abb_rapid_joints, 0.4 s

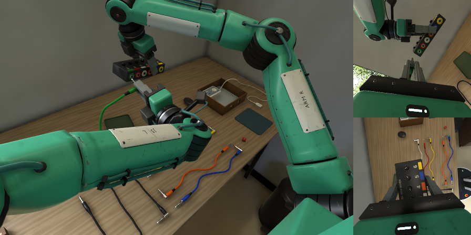R joints 127 25 -121 65 107 -105 121, 693 -298 371, -2 -37 -93, -100 2 1, 72. L joints 124 -3 -106 107 28 -88 -142, 580 -172 398, 98 -20 1, -4 -24 -97, 12. Torso joints 521. Camera 224 149 735, 43 -61 -67, -75 -65 12
T_ROB_R: MoveAbsJ [127.3,24.8,-121.4,65.5,107.3,-104.8,120.6], vmax, fine, tool0;
T_ROB_R: g_MoveTo 71.9;
T_ROB_L: MoveAbsJ [123.5,-2.6,-105.7,107.1,27.5,-87.7,-142.1], vmax, fine, tool0;
T_ROB_L: g_MoveTo 12.0;
Set_torso [521.1];

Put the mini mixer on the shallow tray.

T_ROB_R: MoveAbsJ [128.8,20.7,-122.5,61.3,109.0,-110.2,129.4], vmax, fine, tool0;
T_ROB_R: g_MoveTo 61.8;
T_ROB_L: MoveAbsJ [122.5,-2.8,-106.8,102.9,26.4,-84.0,-143.1], vmax, fine, tool0;
T_ROB_L: g_MoveTo 0.2;
